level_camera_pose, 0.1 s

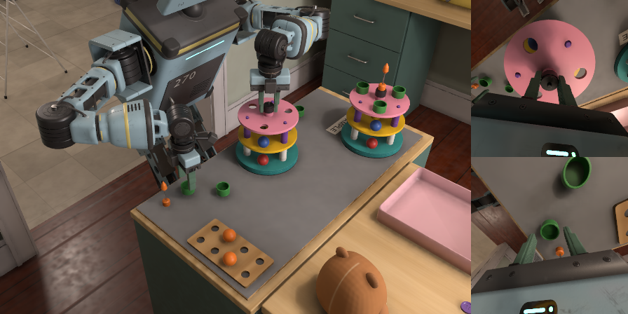R -152 961 1035, 0 100 0, 52 0 -86, 54. L 89 829 1205, 0 100 0, 100 0 2, 31. Base. Camera 1022, -1 65 76, 100 1 0
R462740509500600500552500414054 L522707551500600500600500502031 B500500500

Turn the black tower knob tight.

L522707551500600500600500500046
